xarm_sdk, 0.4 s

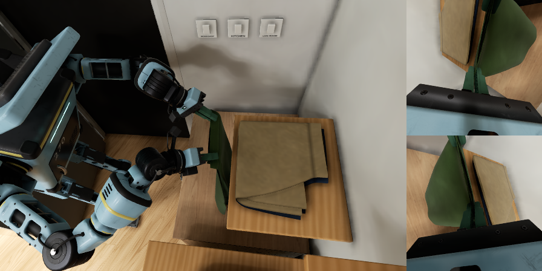R 714 -89 1110, 70 42 -57, 66 -9 74, 5. L 702 41 1137, 74 -8 -67, -66 9 -74, 4. Base. Camera 795 -425 1817, -15 50 -86, 99 11 -10
right.set_servo_cartesian([713.7, -89.5, 1109.8, 127.8, -20.2, 105.8])
right.set_gripper_position(42)
left.set_servo_cartesian([701.5, 40.5, 1136.8, -132.1, 0.8, -96.7])
left.set_gripper_position(34)
base.move(0.0, 0.0, 0.0)

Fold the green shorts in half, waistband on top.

right.set_servo_cartesian([713.1, -89.6, 1110.4, 127.7, -20.1, 105.7])
right.set_gripper_position(0)
left.set_servo_cartesian([700.9, 41.6, 1136.8, -131.9, 0.8, -96.7])
left.set_gripper_position(0)
